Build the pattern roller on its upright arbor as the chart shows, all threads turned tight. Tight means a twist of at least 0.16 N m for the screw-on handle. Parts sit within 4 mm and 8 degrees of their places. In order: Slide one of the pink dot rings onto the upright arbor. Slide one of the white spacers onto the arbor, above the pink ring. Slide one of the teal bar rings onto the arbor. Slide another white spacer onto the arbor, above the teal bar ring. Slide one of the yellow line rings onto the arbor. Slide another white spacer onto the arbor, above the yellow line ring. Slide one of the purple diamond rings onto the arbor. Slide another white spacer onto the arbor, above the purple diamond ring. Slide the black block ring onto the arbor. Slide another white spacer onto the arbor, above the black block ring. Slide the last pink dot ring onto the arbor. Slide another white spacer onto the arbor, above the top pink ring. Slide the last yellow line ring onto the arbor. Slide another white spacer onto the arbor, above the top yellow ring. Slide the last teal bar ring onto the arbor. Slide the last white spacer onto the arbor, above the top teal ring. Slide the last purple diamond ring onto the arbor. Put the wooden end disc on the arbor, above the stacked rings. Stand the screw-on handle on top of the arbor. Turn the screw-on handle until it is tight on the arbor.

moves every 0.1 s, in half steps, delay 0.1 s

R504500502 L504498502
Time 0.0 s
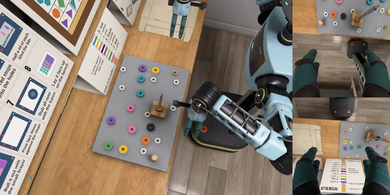C568 R533713422500600500480500402112t519434631i519566631m481566631r481434631e593679466 L545731322500600500520500598112t519566631i519434631m481434631r481566631e607689280

B500503500
B499510499
B499520497
B499530496
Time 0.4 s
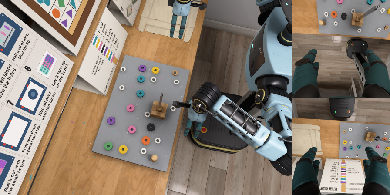C568 R533714419500600500479500402112t519434631i519566631m481566631r481434631e592679462 L544731320500600499520500598112t519566631i519434631m481434631r481566631e606689276

B498539495
L499502491 B497547494
R501498494 B497553493
B497557493
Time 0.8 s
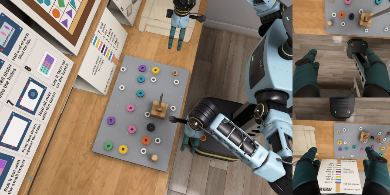C568 R531714402500600500478500402112t519434631i519566631m481566631r481434631e591679445 L540731302500600500522500598112t519566631i519434631m481434631r481566631e601689259

B497560493
B497561492
B498559492
B498555493
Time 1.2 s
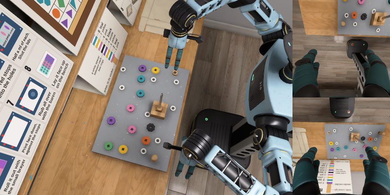C568 R527713379500600500476500403112t519434631i519566631m481566631r481434631e588679421 L534731279500600500524500597112t519566631i519434631m481434631r481566631e594689235

B498550494
B498544494
B498536495
B498527497
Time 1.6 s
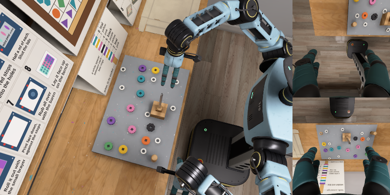C568 R523713363500600500474500403112t519434631i519566631m481566631r481434631e585679404 L529731263500600500526500597112t519566631i519434631m481434631r481566631e589689218

B499517498
hold
hold
hold
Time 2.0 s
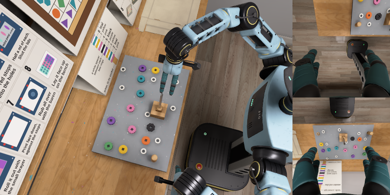C568 R523713359500600500474500404112t519434631i519566631m481566631r481434631e585679400 L528731259500600500526500596112t519566631i519434631m481434631r481566631e587689214

hold
hold
hold
hold
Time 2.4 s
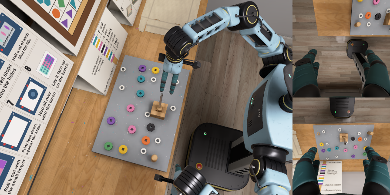C568 R523713359500600500474500404112t519434631i519566631m481566631r481434631e584679400 L528731259500600500526500596112t519566631i519434631m481434631r481566631e587689213

hold
hold
L501500502
L494504499504502502500
